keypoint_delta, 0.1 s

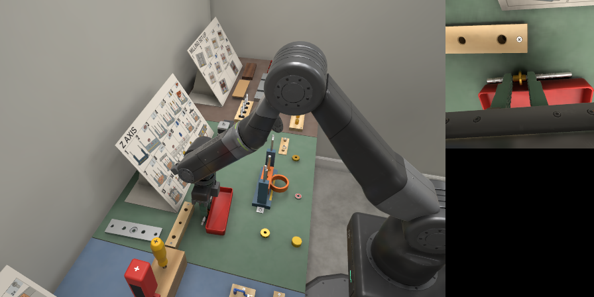R -72 781 578, -2 100 -9, 22 9 97, 22. Base. Camera 811, -1 67 74, 100 2 0

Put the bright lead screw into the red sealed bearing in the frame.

R498500500507502522498497479 B500500500
